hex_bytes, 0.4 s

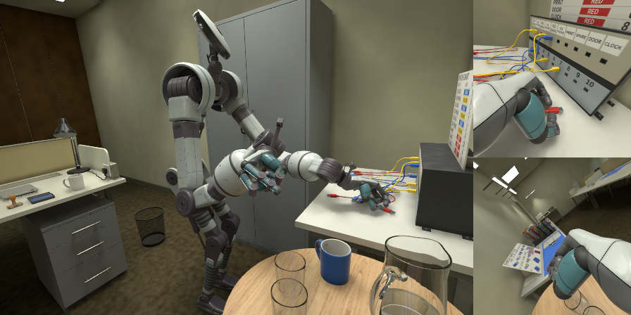R 76 209 502, 38 34 -86, -92 0 -40, 0, tips 30 55 100, 26 60 154, 8 54 93. L 550 457 840, 38 72 -58, -83 0 -55, 9, tips 24 -37 133, 26 -79 135, 8 -54 92. Base. Camera 1251, -2 24 97, 100 7 0

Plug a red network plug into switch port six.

800800800800800800FFF8008008008008008008008008008167A08A390C8026E4F1980A7F780080080A80080380380E800800800
